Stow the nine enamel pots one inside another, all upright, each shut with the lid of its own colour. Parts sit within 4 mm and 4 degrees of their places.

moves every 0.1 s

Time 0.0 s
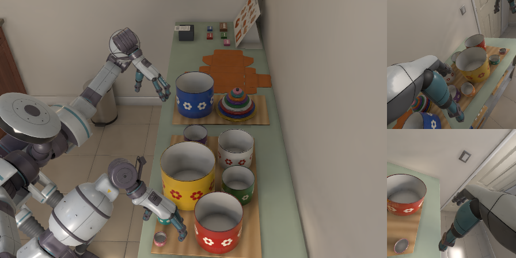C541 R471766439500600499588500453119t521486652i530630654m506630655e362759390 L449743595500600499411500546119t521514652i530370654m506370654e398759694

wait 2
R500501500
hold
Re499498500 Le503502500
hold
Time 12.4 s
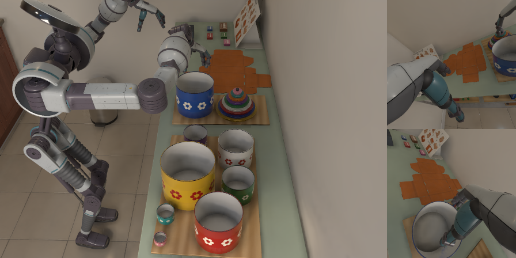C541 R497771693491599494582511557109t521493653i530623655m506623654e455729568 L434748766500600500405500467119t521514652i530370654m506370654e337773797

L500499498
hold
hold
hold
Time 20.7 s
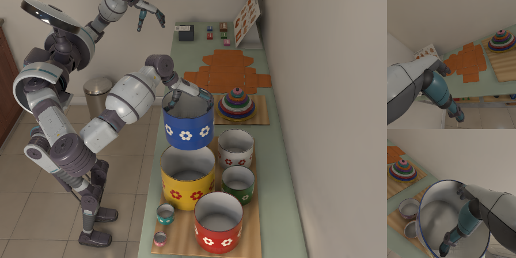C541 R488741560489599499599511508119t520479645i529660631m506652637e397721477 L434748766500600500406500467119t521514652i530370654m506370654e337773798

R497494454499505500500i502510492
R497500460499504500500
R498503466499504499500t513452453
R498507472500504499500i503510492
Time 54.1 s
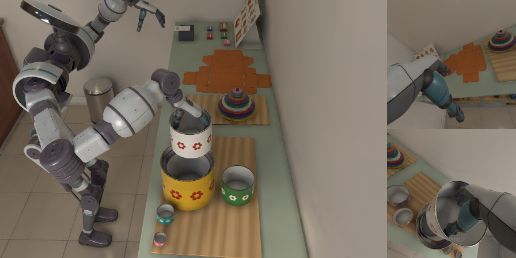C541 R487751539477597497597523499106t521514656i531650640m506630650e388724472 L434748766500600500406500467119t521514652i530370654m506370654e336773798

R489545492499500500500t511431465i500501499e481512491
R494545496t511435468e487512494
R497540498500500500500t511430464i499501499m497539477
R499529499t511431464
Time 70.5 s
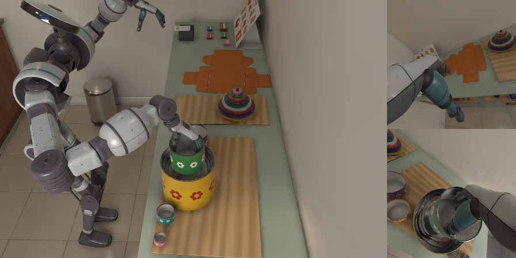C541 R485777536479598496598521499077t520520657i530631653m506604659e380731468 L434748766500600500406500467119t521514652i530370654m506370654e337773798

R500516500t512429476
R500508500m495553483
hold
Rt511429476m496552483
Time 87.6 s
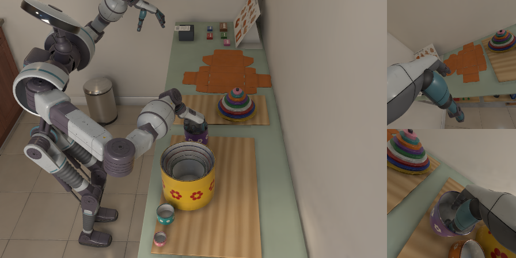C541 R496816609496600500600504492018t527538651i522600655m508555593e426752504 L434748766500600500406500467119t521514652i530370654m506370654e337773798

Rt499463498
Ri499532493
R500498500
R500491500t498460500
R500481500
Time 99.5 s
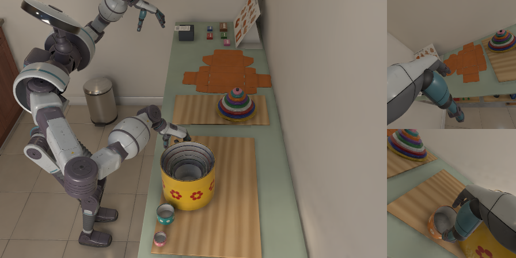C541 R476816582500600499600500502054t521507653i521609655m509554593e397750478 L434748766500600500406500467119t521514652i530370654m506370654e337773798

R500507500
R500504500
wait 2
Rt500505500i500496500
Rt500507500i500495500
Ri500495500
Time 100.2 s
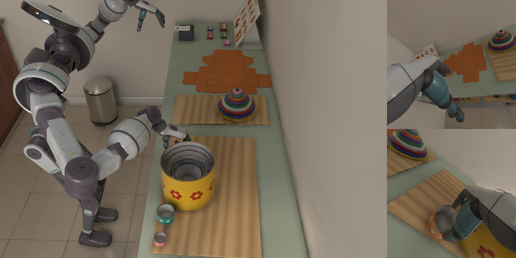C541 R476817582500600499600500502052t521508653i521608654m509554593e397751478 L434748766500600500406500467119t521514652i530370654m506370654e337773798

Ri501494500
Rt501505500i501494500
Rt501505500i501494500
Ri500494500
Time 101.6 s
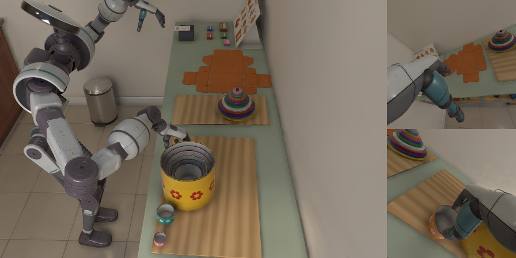C541 R476816582500600499600500502045t520513653i521601655m509554584e397751478 L434748766500600500406500467119t521514652i530370654m506370654e337773798

R500483500
R500480501i504471495m500501497e501489499
R500481501
R500487500
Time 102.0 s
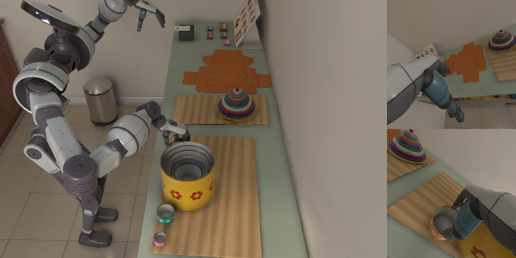C541 R476810582501600500600499502045t520513653i521601655m509555580e397747478 L434748766500600500406500467119t521514652i530370654m506370654e337773798

R499495500m500501498
hold
hold
hold
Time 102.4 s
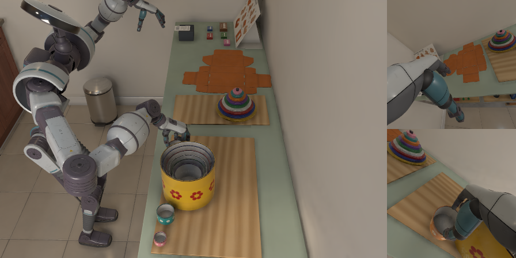C541 R476808582500600499600500502045t520513653i521601655m509556578e397747477 L434748766500600500406500467119t521514652i530370654m506370654e337773798

R500491500
R500481500
R500468500
R500460500e502481499
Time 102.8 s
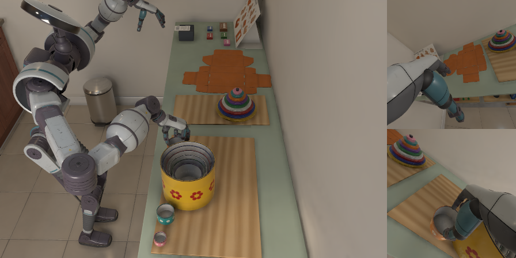C541 R476803582501600500600499502045t520513653i521601655m509556578e397744477 L434748766500600500406500467119t521514652i530370654m506370654e337773798

R501451500e503477499
R500447500e503476500
R500445500e503477500
R500444500e504476502
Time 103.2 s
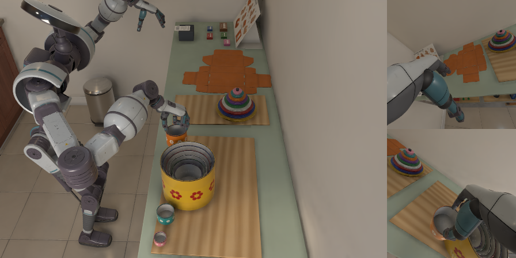C541 R476783582501600500600499502045t520513653i521601655m509556578e398735477 L434748766500600500406500467119t521514652i530370654m506370654e337773798

R500451499e503480501
R501458498e502483501
R503468492e498488499
R506476484501500500500e490491495
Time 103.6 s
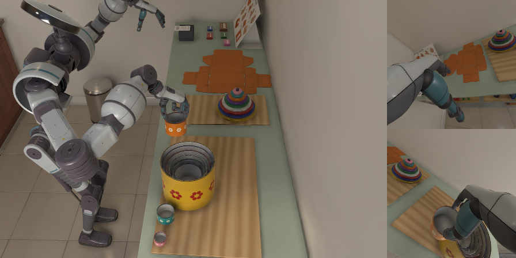C541 R476763580501600500600499502045t520513653i521601655m509556578e398728477 L434748766500600500406500467119t521514652i530370654m506370654e337773798

R509483472
R511488462502501500500
R513492454502501500500
R514496450503501500500
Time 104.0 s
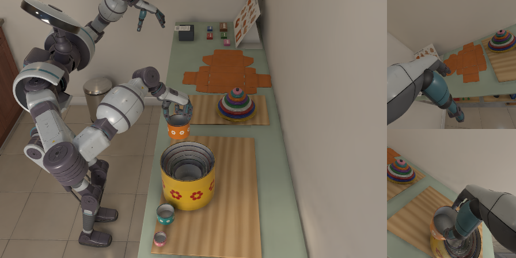C541 R480757569500600502600500502045t520513653i521601655m509556578e389727472 L434748766500600500406500467119t521514652i530370654m506370654e337773798

R514499451
R514501455502501500500e474502489
R512504460502501499500e476500491
R510506465
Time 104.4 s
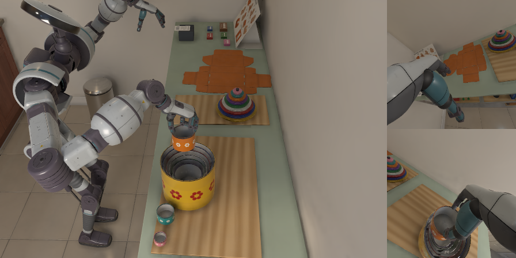C541 R486758548500600505600500501045t520513653i521601655m509556578e378729467 L434748766500600500406500467119t521514652i530370654m506370654e337773798

R508508471501501500500
R506511477501501500500
R505515484
R504519489
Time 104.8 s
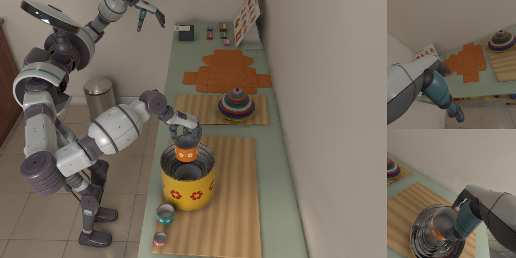C541 R489762538500600507600500500045t520513653i521601655m509556578e372731465 L434748766500600500406500467119t521514652i530370654m506370654e337773798

R502528494
R500536498
R499540500
R500538500
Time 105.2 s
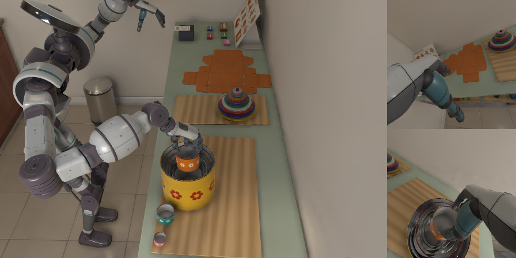C541 R490776536500600507600500500045t520513653i521601655m509556578e370734465 L434748766500600500406500467119t521514652i530370654m506370654e337773798

R500531500
R500521500e499502500
R499510500
hold
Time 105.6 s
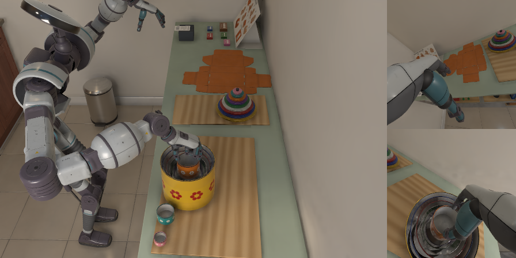C541 R490786536500600507600500500045t520513653i521601655m509556578e370736465 L434748766500600500406500467119t521514652i530370654m506370654e337773798

hold
R500499500
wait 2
R500505500501500500500
R500510500
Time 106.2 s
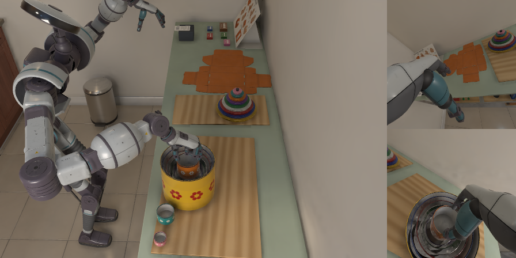C541 R490786536500600507600500500045t520513653i521601655m509556578e369736465 L434748766500600500406500467119t521514652i530370654m506370654e337773798

R500515500
R500516500
R500521500
R500526500
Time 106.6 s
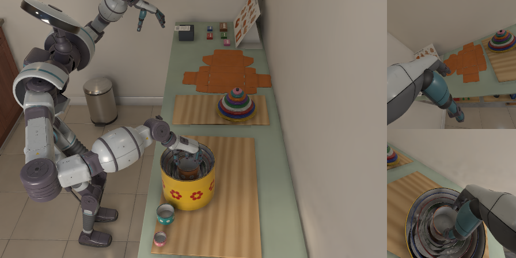C541 R490793536500600507600500500045t520513653i521601655m509556578e369738465 L434748766500600500406500467119t521514652i530370654m506370654e337773798

R499532500
R499533500
R499528500
R500520500e502502501
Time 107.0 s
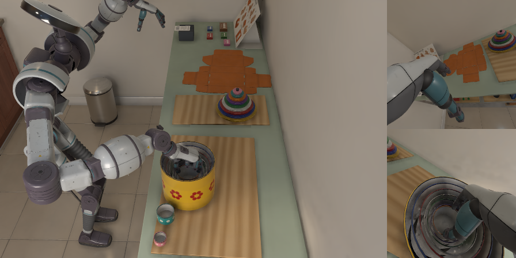C541 R490806536500600507600500500045t520513653i521601655m509556578e369742465 L434748766500600500406500467119t521514652i530370654m506370654e337773798

R500513500
R500509500
R500505500
R500502500
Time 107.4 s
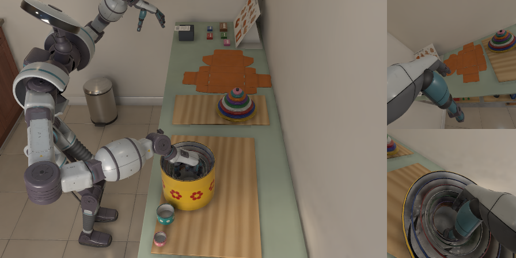C541 R490811536500600507600500500045t520512653i521601655m509556578e370742465 L434748766500600500406500467119t521514652i530370654m506370654e337773798

hold
hold
hold
R499500501t503528496i503474496m500500502
R498499501t502516499i501486499m500499506
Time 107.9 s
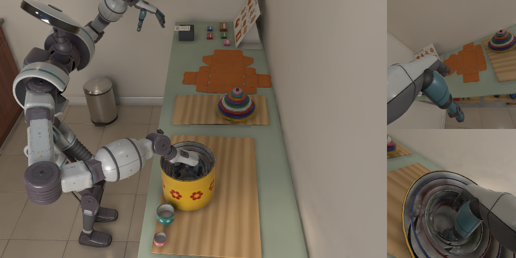C541 R490811536500600507600500500045t520513653i521601655m509556578e370742465 L434748766500600500406500467119t521514652i530370654m506370654e337773798

R499499500t502503500i501499500m500497510
R500498499t501498500i500504500m500500509
R500497500t501498500i500504500m500501508
R500496500t501497500i500504500m500501506
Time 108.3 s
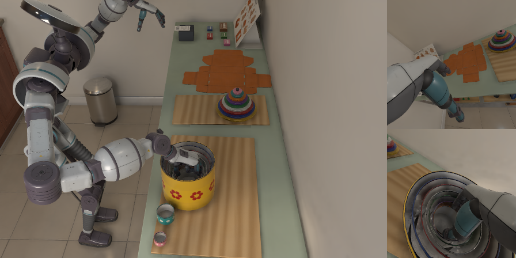C541 R489810536500600507600500500046t521512653i522603655m509555589e369742465 L434748766500600500406500467119t521514652i530370654m506370654e337773798

R500492500i500504500
R500487500
R500479500
R500473500i500500499
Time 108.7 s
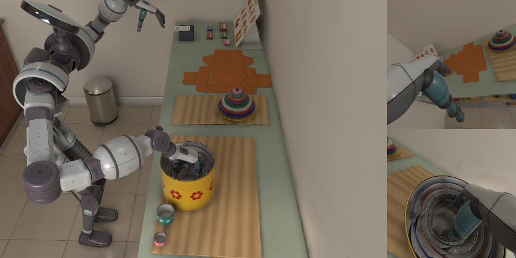C541 R489806536500600507600500500050t522510653i521606655m509555593e369741465 L434748766500600500406500467119t521514652i530370654m506370654e337773798

R500471500t499500500i500499500
R500474500
R500484500i500499500
R500495500
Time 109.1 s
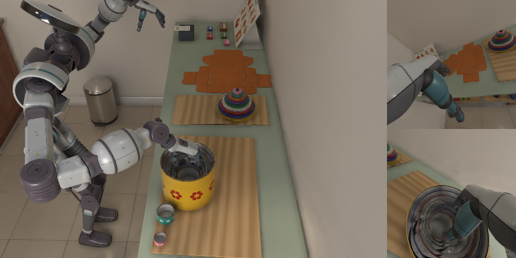C541 R489795536501600507600499500050t521510653i522606655m509555593e369739464 L434748766500600500406500467119t521514652i530370654m506370654e337773798

hold
hold
hold
R500505499496500500500t500503500i499496500
R500510498492500500500t500507500i499492500
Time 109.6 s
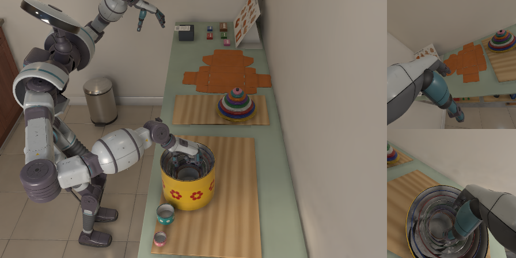C541 R489795536500600506600500500048t521511653i521604654m509555593e369739465 L434748766500600500406500467119t521514652i530370654m506370654e337773798

R500513498490500501500t500510500i500490500
R501513498490500501500t500511500i501489500e511500503
R501513499490500500500t500510500i501489500
R500512498490500500500t500510500i501489500
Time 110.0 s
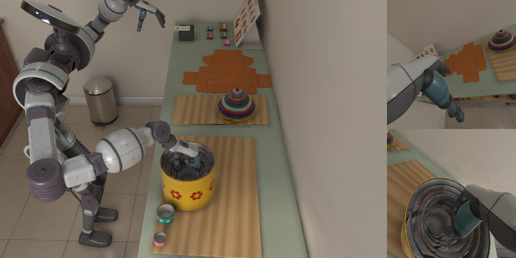C541 R489801534500600492600500500030t521523653i522591655m509555593e373739466 L434748766500600500406500467119t521514652i530370654m506370654e337773798

R499512498490500500500t500509500i501489500
R500513498490500500500t500510500i501489500
R500513498490500500500t500510500i501491500
R501513498490500500500t500510500i500496500
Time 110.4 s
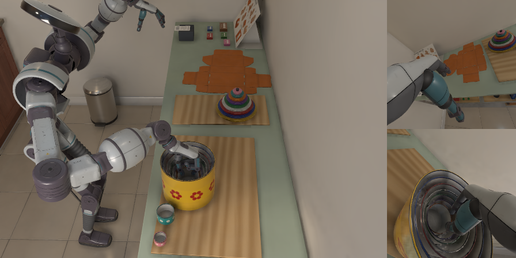C541 R489806533500598478600500500012t521534653i523578655m509555593e377741467 L434748766500600500406500467119t521514652i530370654m506370654e337773798

R500514499t500504500i500497500
R500516500t500504500
R499515499t501505498i501493498m500500499
R500513500t500501500i500499500
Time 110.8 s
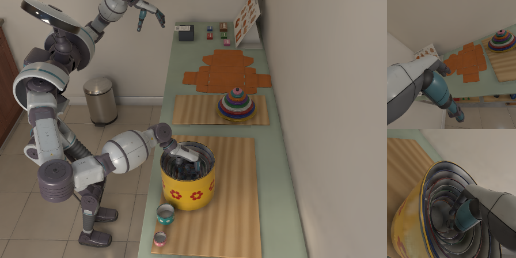C541 R489812532500596473600500500003t521541653i524574654m509555593e379744468 L434748766500600500406500467119t521514652i530370654m506370654e337773798

R500508500t500501500
Rt500499501
Rm500500501
hold
hold
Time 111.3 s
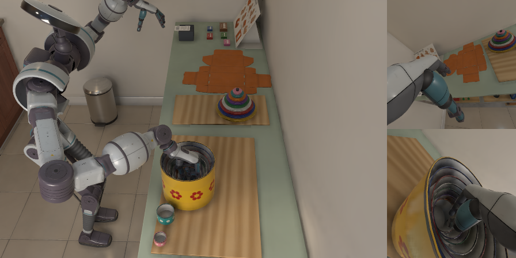C541 R489814532500596473600500500003t521541653i524574655m509555593e379744469 L434748766500600500406500467119t521514652i530370654m506370654e337773798

R500500498
R500499496
R500499494499500500500
R500499494
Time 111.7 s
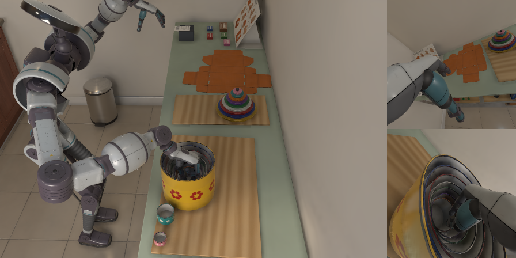C541 R489814531500596472600500500003t522541653i524574655m509555593e378744468 L434748766500600500406500467119t521514652i530370654m506370654e337773798

R501500495
R501500495
R500499495
R500499494500499500500i500501500
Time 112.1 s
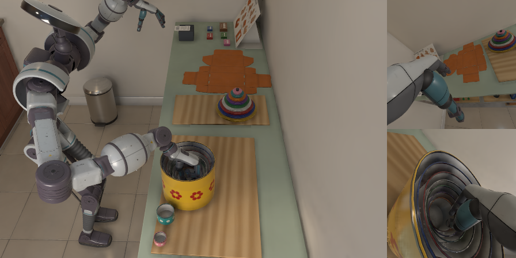C541 R490813529500596472600500500003t522541653i524574655m509555593e377744468 L434748766500600500406500467119t521514652i530370654m506370654e337773798

hold
R500500499
R500498505
R500495509e506496502
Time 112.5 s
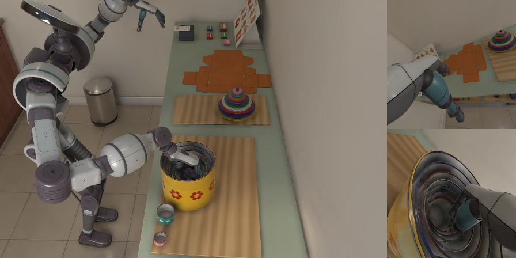C541 R490813528500596472600500501003t522541653i524575655m509555593e377744468 L434748766500600500406500467119t521514652i530370654m506370654e337773798

R500486512
R499477512501500500500
R499473510507500500500
R499473507513500500500
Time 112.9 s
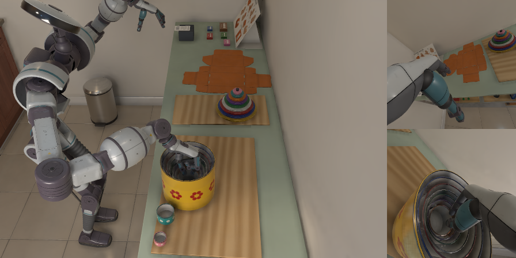C541 R489804534500598478600500501003t522541653i524575655m509555593e378741468 L434748766500600500406500467119t521514652i530370654m506370654e337773798

R499474504516501500500
R500476503516501500500
R500482502513500500500
R500488502509500500500
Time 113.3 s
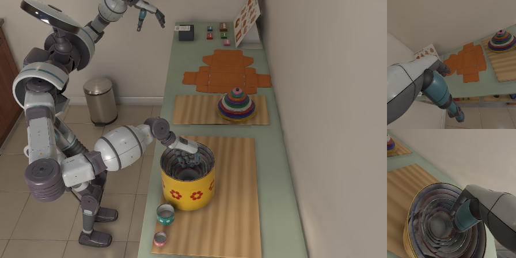C541 R489795536500600497600500500003t522541653i524575655m509555593e372739466 L434748766500600500406500467119t521514652i530370654m506370654e337773798

R500494501
R501498500502500499500
hold
R500500500500500500500
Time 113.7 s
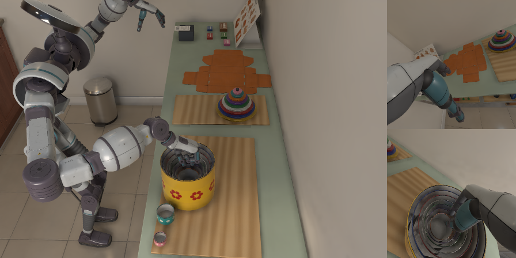C541 R489794536501600500600499500003t522541653i524575655m509555593e371739465 L434748766500600500406500467119t521514652i530370654m506370654e337773798

hold
hold
hold
R499508502
R499516505
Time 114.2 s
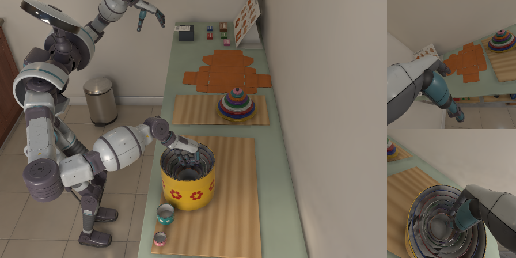C541 R489795537501600500600499500003t522541653i524575655m509555593e371739465 L434748766500600500406500467119t521514652i530370654m506370654e337773798

R498525508e505504502
R499529510
R499530508
R499527505500500501500
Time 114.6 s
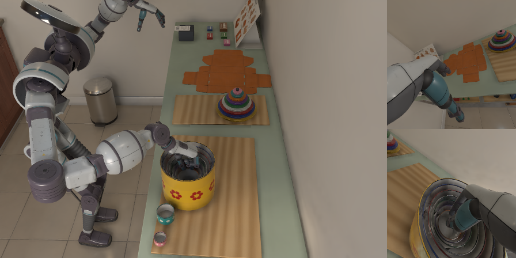C541 R489805540501600500600499500003t522541653i524575655m509555593e373742466 L434748766500600500406500467119t521514652i530370654m506370654e337773798

R499521502
R499517501
R500509500
R500503500
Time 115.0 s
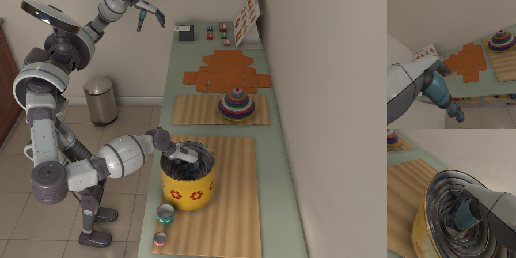C541 R488813541500600500600500500003t522541653i524575655m509555593e374744467 L434748766500600500406500467119t521514652i530370654m506370654e337773798

R500500500
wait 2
R500500502
R500500504501500499500
R500500505
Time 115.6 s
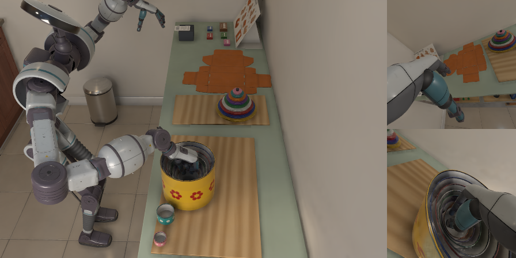C541 R488813542500600500600500500003t522541653i524575655m509555593e374744467 L434748766500600500406500467119t521514652i530370654m506370654e337773798

R500500504
R500500504
R500500504
hold
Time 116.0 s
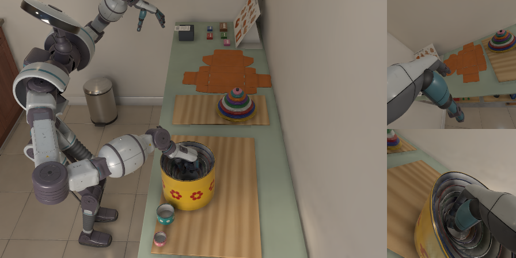C541 R488813543501600501600499500003t521541653i524575655m509555593e375744467 L434748766500600500406500467119t521514652i530370654m506370654e337773798

hold
R500498496
R501495492
R501486488
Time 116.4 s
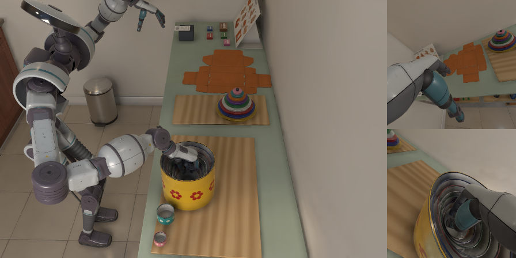C541 R488813542501600501600499500003t522541653i524575655m509555593e374744467 L434748766500600500406500467119t521514652i530370654m506370654e337773798

R501477488
R501467489e492487496
R501463491e494487497
R501468494e498489499
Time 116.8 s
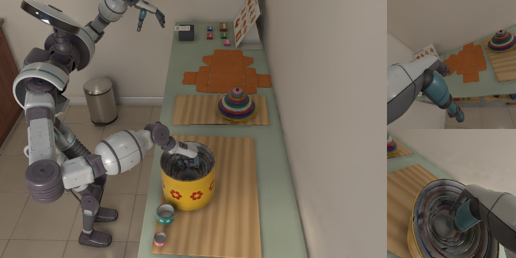C541 R489801537501600501600499500003t522541653i524575655m509555593e371740465 L434748766500600500406500467119t521514652i530370654m506370654e337773798

R501478497
R501489498
hold
hold
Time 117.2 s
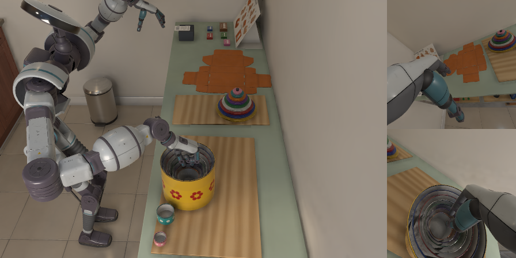C541 R489795536501600501600499500003t522541653i524575655m509555593e371738465 L434748766500600500406500467119t521514652i530370654m506370654e337773798

R500500500
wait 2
R500488500t500496500i500503500
R500477500t500493500i499507500
R499469498t500490500i499510500
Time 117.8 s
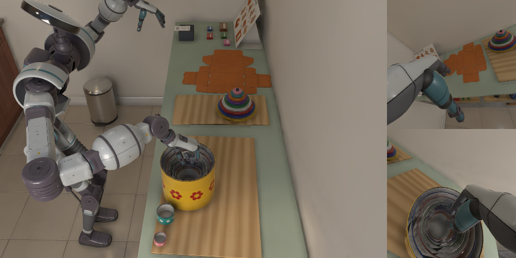C541 R489790536501600501600499500008t521538653i524578655m509555593e371737465 L434748766500600500406500467119t521514652i530370654m506370654e337773798

R496471495499501500500t500489500i498511500
R492475487499503501500t500488500i498511500
R487481479500505501500t500488500i499511500
R481488469500506500500t500489500i499510500
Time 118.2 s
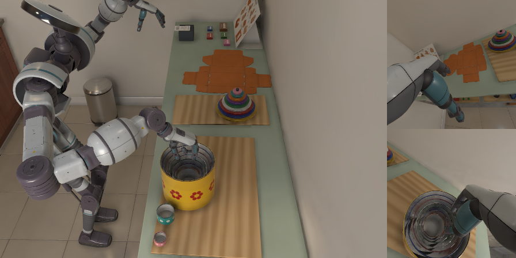C541 R486780531500600500600500496028t521525654i522592655m509555593e367734464 L434748766500600500406500467119t521514652i530370654m506370654e337773798

R476492463500508500500
R474496458500509500500
R473499458500509501500
R475502461500508501500
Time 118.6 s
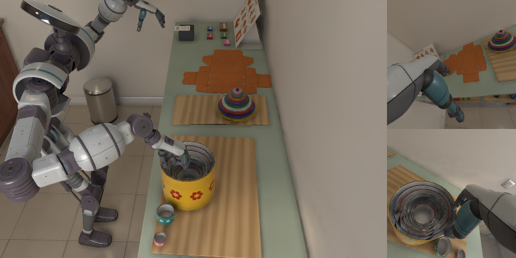C541 R476778515501600500599500484038t521518654i521598655m509555593e350733460 L434748766500600500406500467119t521514652i530370654m506370654e337773798

R479504465500508500500
R482506470500507500500
R484508475500506500500
R487510480500504501500
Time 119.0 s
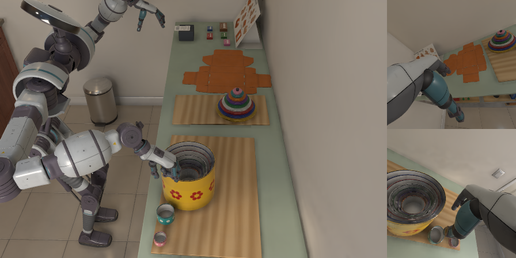C541 R469779504501600501597500476038t521518654i521598655m509555593e337731460 L434748766500600500406500467119t521514652i530370654m506370654e337773798

R490514484500503501500
R494520489500503500500
R497527493
R498539497
